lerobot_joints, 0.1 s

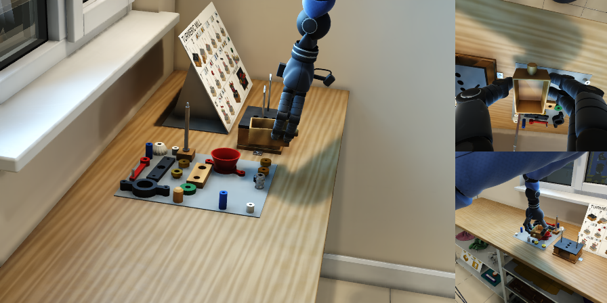R joints 114 30 -124 123 -58 -4 74, 664 -101 131, 17 5 -98, -26 97 0, 62, tips 0 -43 176, 15 42 178, -15 42 178. Torso joints 641. Base. Camera 261 1483 814, 29 -86 -42, -94 -35 6
{"j1.pos": 113.7, "j2.pos": 29.6, "j3.pos": -124.1, "j4.pos": 123.3, "j5.pos": -58.1, "j6.pos": -4.2, "j7.pos": 74.2, "grip.pos": 41, "thumb_x.pos": 0.0, "thumb_y.pos": -42.6, "thumb_z.pos": 176.2, "index_x.pos": 15.2, "index_y.pos": 41.9, "index_z.pos": 178.0, "middle_x.pos": -15.2, "middle_y.pos": 42.3, "middle_z.pos": 178.0, "t1.pos": 641.2, "forward.pos": 0.0, "left.pos": 0.0, "turn_left.pos": 0.0}

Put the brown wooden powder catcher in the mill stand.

{"j1.pos": 115.7, "j2.pos": 34.8, "j3.pos": -125.8, "j4.pos": 126.4, "j5.pos": -58.9, "j6.pos": -4.2, "j7.pos": 73.1, "grip.pos": 31, "thumb_x.pos": 0.0, "thumb_y.pos": -22.8, "thumb_z.pos": 171.5, "index_x.pos": 15.2, "index_y.pos": 25.0, "index_z.pos": 175.0, "middle_x.pos": -15.2, "middle_y.pos": 25.4, "middle_z.pos": 175.0, "t1.pos": 640.9, "forward.pos": 0.0, "left.pos": 0.2, "turn_left.pos": 0.0}
